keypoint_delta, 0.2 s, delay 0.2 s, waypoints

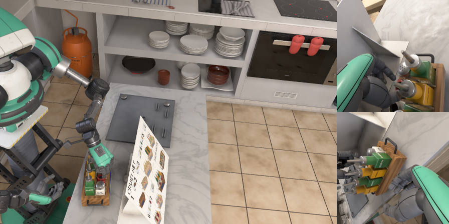R -362 1093 782, 30 7 95, 63 74 -26, 30, tips 15 24 125, 21 70 125, 4 69 125, -12 70 122, -28 72 109. L -193 1107 844, -1 100 0, -71 -1 70, 12, tips 15 -28 124, 15 -66 126, 6 -44 74, -10 -40 66, -21 -39 59. Base. Camera 1232, 6 66 75, 100 -9 0

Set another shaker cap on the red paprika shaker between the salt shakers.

R501499500495499502501506499t500500500m500500500r500500500l500499500 L499519499504501496501501506t500500500i499500500m501500499r500500500l500500500 B500500500
